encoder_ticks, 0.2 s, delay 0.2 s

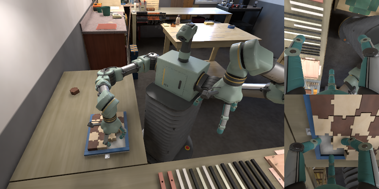R joints 92 11 -79 71 -138 128 -5, 566 -36 50, 0 -1 -100, -94 -34 0, 61, tips 0 -39 147, 32 18 144, -34 19 147. L joints 151 57 -107 110 -105 145 -92, 316 312 291, 0 0 -100, 0 -100 0, 142, tips 0 82 147, 71 -41 147, -71 -41 147. Torso joints 251. Base. Camera 802 348 703, -58 -49 -64, -66 75 3
3095,2172,1148,2861,481,3499,1994,61,0,-39,147,32,18,144,-34,19,147,3766,2695,831,3295,856,3701,1005,142,0,82,147,71,-41,147,-71,-41,147,251,0,0,2048

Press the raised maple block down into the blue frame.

3089,2174,1154,2860,486,3493,1994,64,0,-40,147,37,21,150,-34,19,147,3765,2693,830,3293,856,3701,1003,142,0,82,147,71,-41,147,-71,-41,147,250,0,0,2048
